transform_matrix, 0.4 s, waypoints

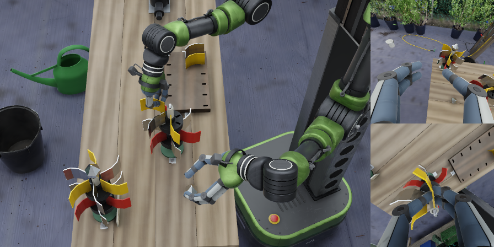R 558 -87 249, -12 -5 -99, -79 -61 12, 0, tips 0 -6 144, 12 7 146, -12 7 146. L 623 303 423, 78 -28 -56, -34 -94 0, 40, tips 0 29 145, 12 -28 147, -12 -28 147. Base. Camera 873 844 1543, -23 -52 -82, -91 41 -1
right matrix: 0.608 -0.785 -0.118 0.558 -0.793 -0.607 -0.048 -0.087 -0.034 0.123 -0.992 0.249; gripper: 0.000; thumb: 0.000 -0.006 0.144; index: 0.012 0.007 0.146; middle: -0.012 0.007 0.146
left matrix: 0.529 -0.339 0.778 0.623 -0.189 -0.941 -0.282 0.303 0.827 0.002 -0.562 0.423; gripper: 0.040; thumb: 0.000 0.029 0.145; index: 0.012 -0.028 0.147; middle: -0.012 -0.028 0.147
base: 0.000 0.000 0.000

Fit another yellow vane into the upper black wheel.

right matrix: 0.605 -0.788 -0.117 0.558 -0.795 -0.604 -0.045 -0.087 -0.035 0.121 -0.992 0.240; thumb: 0.000 0.019 0.129; index: 0.012 -0.015 0.134; middle: -0.012 -0.013 0.135
left thumb: 0.000 0.028 0.145
